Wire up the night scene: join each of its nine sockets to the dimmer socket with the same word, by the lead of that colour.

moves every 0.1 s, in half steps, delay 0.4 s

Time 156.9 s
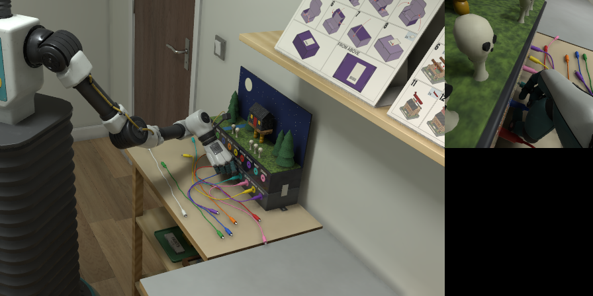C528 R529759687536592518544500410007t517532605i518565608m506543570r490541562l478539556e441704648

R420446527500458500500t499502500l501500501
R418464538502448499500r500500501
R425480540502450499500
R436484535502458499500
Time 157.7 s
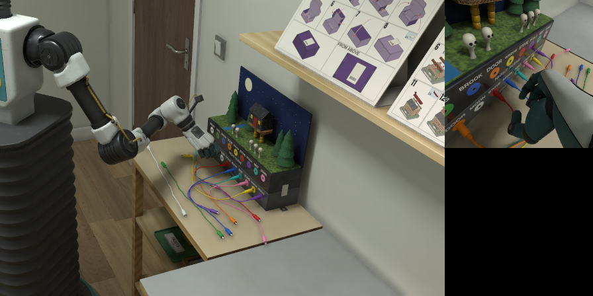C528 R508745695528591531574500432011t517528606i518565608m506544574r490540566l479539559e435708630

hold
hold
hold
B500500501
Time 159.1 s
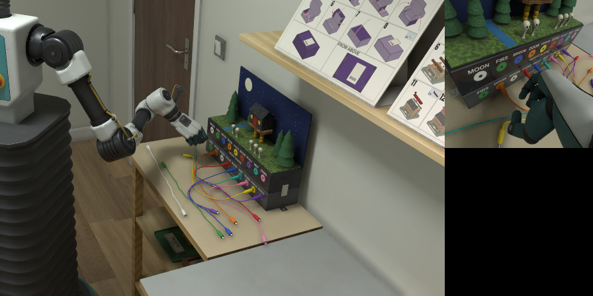C528 R495744716520591536586500450011t517528606i518565608m506544574r490540566l479539559e433709636

R494498502
R472500506
R446504515500496500500
R412510523500472500500
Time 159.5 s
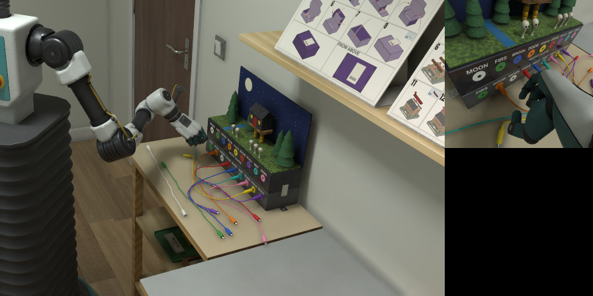C528 R495744715520591536586501450011t517528606i518565608m506544574r490540566l479539559e433709636

R391512529502446499500
R388514526502430499500
R394512526504424499500
R401516527504424499500
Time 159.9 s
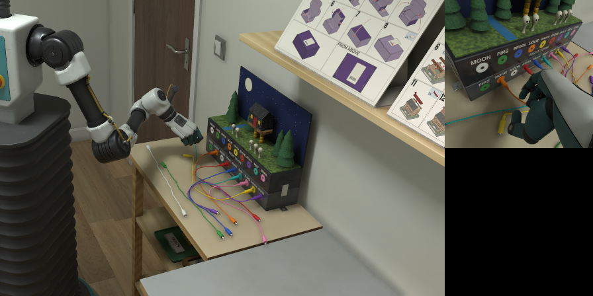C528 R489745717520591536587501452011t517528606i518565608m506544574r490540566l479539559e429712637

R402524529504424500500
R412534532503438501500
R427542533503454501500
R451542528502474499500
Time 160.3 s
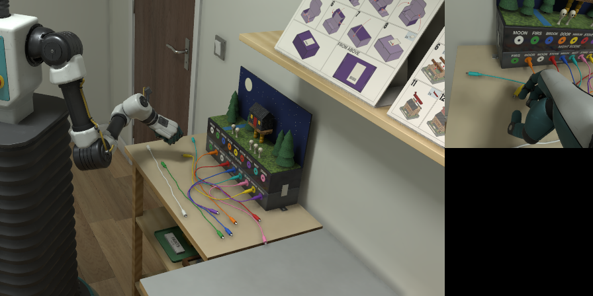C528 R467748723502591542600500496011t517528606i518565608m506544574r490540566l479539559e416715629

R471534520
R489518511
R496506506
hold
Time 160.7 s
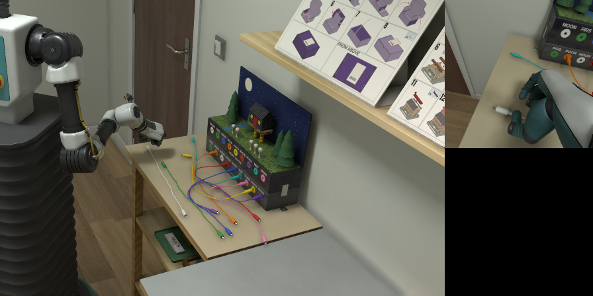C528 R450755729485590541594500534011t517528606i518565608m506544574r490540566l479539559e407717625

hold
hold
R502510510
R507522519
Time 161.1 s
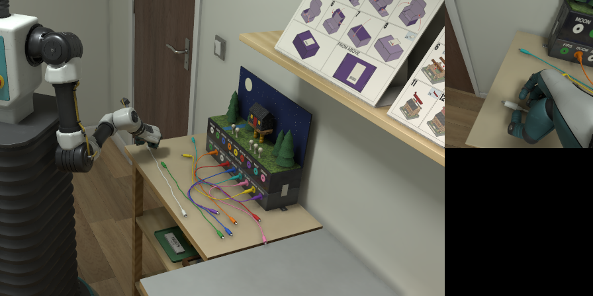C528 R448759731485590541593499536011t517528606i518565608m506544574r490540566l479539559e403718627

R507532519500502500500
R503532514
R500528506
R500518504
R499508503500500500500
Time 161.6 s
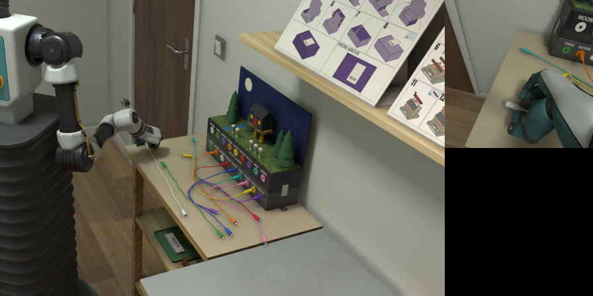C528 R449761732485590541593499536011t517528606i518565608m506544574r490540566l479539559e403718629

R498502501
hold
Rt500504500i500495500
hold
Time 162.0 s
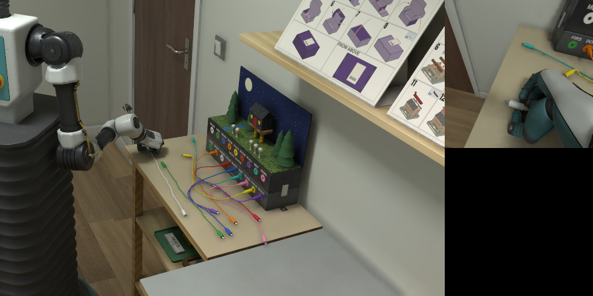C528 R450767734485590541594499535011t517528606i518565608m506544574r490540566l479539559e402719631

Ri500495500
Rt500503500i501495500
Ri501495500
Rt500502500i501495500
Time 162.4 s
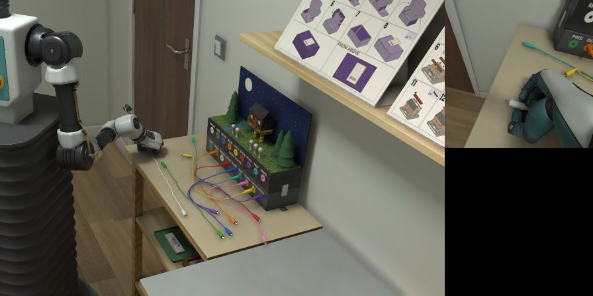C528 R450767734485590542594500535008t518530606i518563608m507544574r490540566l479539559e402719631

Rt500499500i500499499
Rt500504498i500495497m500500498r500500498l500500499
Rt501509496i502492495m500500497r500500497l500500497
Ri502492496m500500497r500500497
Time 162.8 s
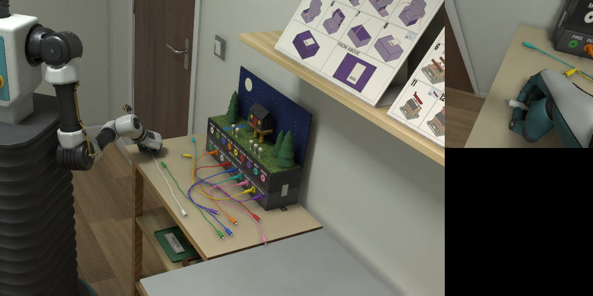C528 R450767734485590541594500535002t518533606i519557608m507544574r490540566l479539559e402719631

Rt500506498i501495498m500500497r500500497l501501497
Rt500505498m500500497r500500497
Rm500500497r500500497l501501498
Rt500506497i500494497m500500497r500500497l500500498
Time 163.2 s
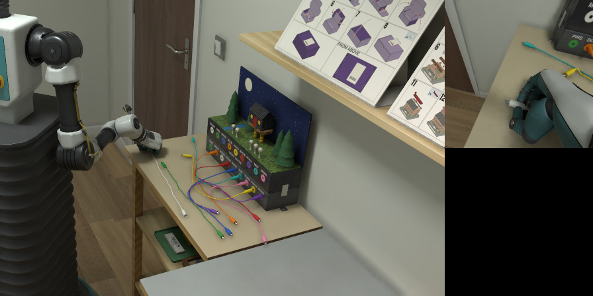C528 R450767734485590541594500535000t518534605i520556607m507544572r490540564l479539557e402719631

Rt501507497i501492497m500500497l500500498
Rt500508496i501491496m500500497r500501497l500500498
R500496500t501510495i502490495m500500497l500501498
R503476497t501511495i502490494
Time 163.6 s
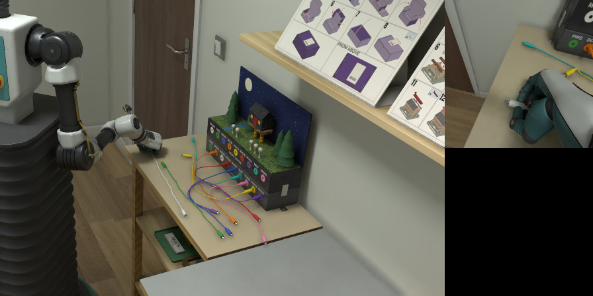C528 R450767734485590541594500535000t518535606i519556607m507544568r490540560l479541554e402719631

R512452493500504500500t501509496i502491495m500501498r500501499l500501499
R536426482498524501500t501505497i500494497
R557416469498548501500t500504498i499496498r500501499
R575430460498564501500t500505497i499495497r499501499
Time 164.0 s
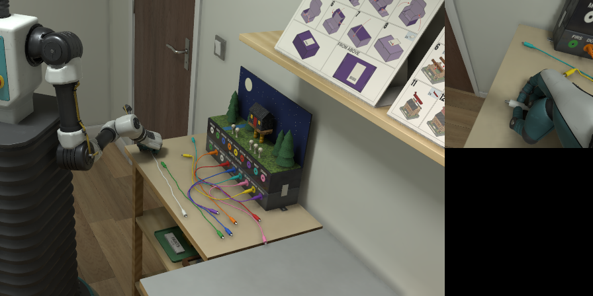C528 R450767734485590541594500535000t518535606i519556608m507544564r490541557l478541552e402719631

R582458458498570501500t501506497i501494496
R584480457496572501500t501507496i502493495
R582492458496572500500t501508496i502492495
R580496458496572500500t501510495i502491495
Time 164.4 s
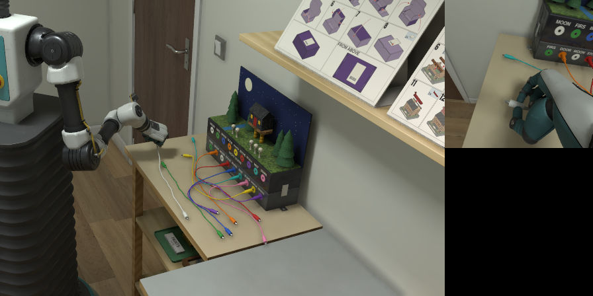C528 R458753729493590543599500515001t518535606i519556608m507545563r490542556l478542551e407718629

R580498458496572500500t501511494i501490494
R582498458496572501500
R586498456496570501500
R594502455496570500500t501510495
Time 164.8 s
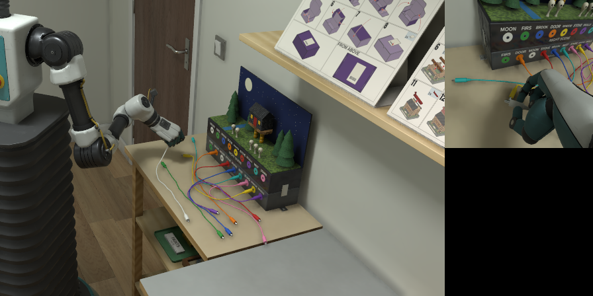C528 R475750720512591540595501468001t518535606i520556608m507545563r490542556l478542551e415716633

R600510455496566500500
R591524469497546499500
R573536485500524500500
R547536499500508500500
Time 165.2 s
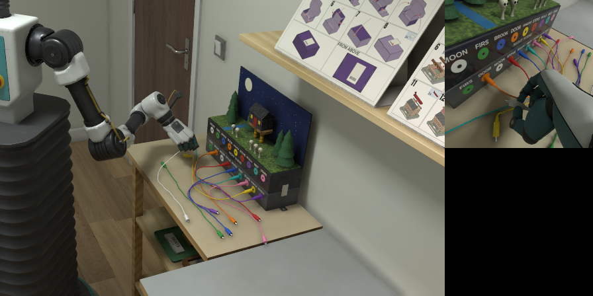C528 R493750711528592528569501428000t518535606i519556608m507545563r489542556l478542551e425713642

R527528504
R508514505
Rt501509496i502491495
R498498501t500505498i501494497r500501499
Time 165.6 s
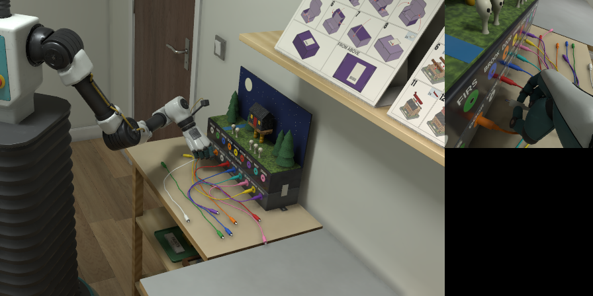C528 R510756705534592518546500411000t518535606i519556608m507545563r489542556l478542551e435708652

Rt500504499i500495498
Rt500504498
R497498499501502497500
R500498500504504494500i501495497
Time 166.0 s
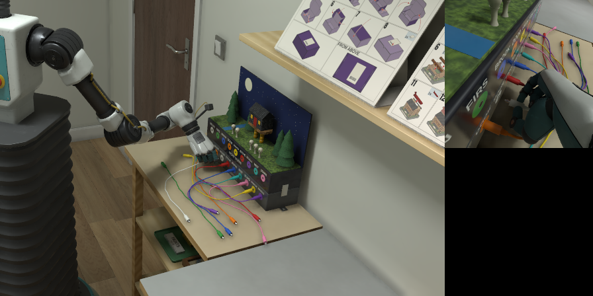C528 R513759706535592518546500411001t518535606i519556608m507545563r490543556l478542551e435707656

R502500499505504492500
R505498502503502490500
R506498504502502493500
R508496505
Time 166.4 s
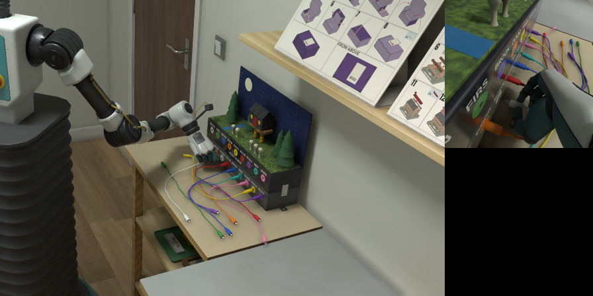C528 R513760706536592518545500411001t518535606i519556608m507545563r490543555l478542551e435707656

R508498505
R508496505
R506496504
R503496501
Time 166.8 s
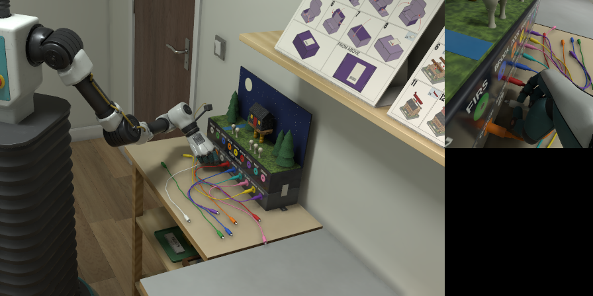C528 R514760706541589519544500410001t518535606i519556608m507545563r490543555l478542551e434707657

R503494501t501505498
R503492501t501506497i501494496
Rt502507497i502493496
R503494503t502508496i502492495
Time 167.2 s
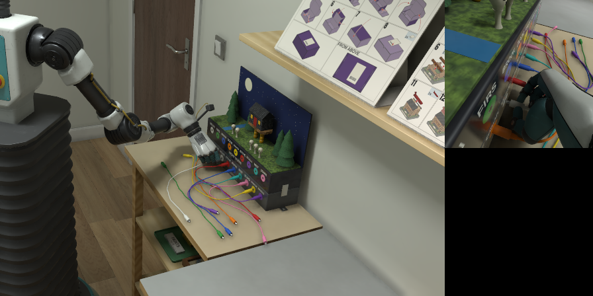C528 R516760707541589519544500410001t517535606i519556608m507545563r490543555l478542551e435707659

Rt502510495i502490494
Rt502511495i501489494
hold
hold
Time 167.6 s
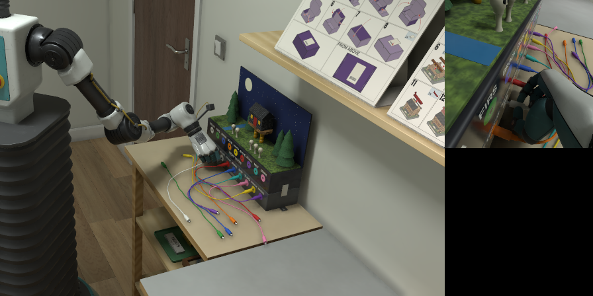C528 R516760707541589519544500410001t517535606i519556608m507545563r490543555l478542551e435706659

hold
R503494503500502500500t504518489i504483488m500500501r500500501
R506492504500504500500t505527481i506476480
R507492508t505528479i506475478
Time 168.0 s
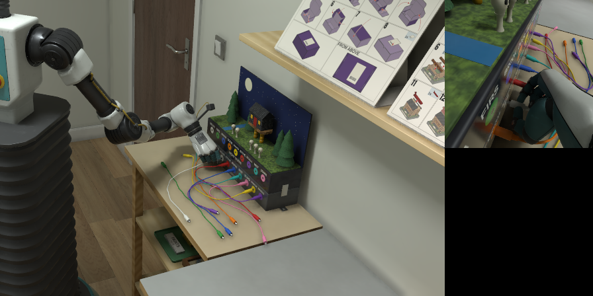C528 R516760707541589519544500410001t517535606i519556608m507545563r490543555l478542551e435706659

R510492509t505529479i507473477
R511492511m500500499
R513492510t506528479i507472476r500500499
R513492510
R513492510
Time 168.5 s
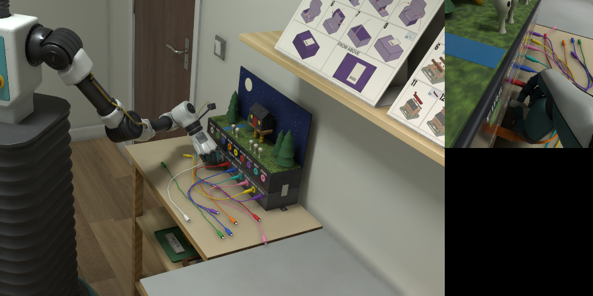C528 R517759708541589518542500409000t517536606i518556608m507545564r490543556l478542551e435706661

R509492507
hold
hold
R501494504
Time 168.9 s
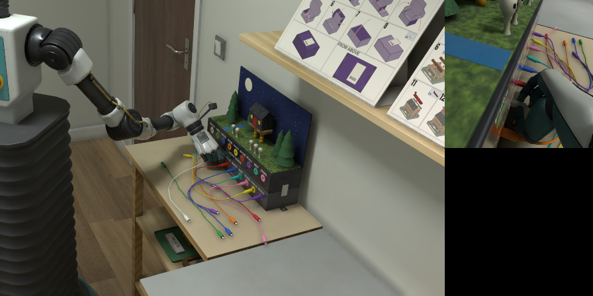C528 R518759709541589518542500409000t516537606i518557608m507545563r490543556l478542551e436705663

R496496501500500500500t505522485i505477483
R496496500t502508496i502491495
Rt500499500i500501500
Rt499497500i499503500
Rt499495500i499505500
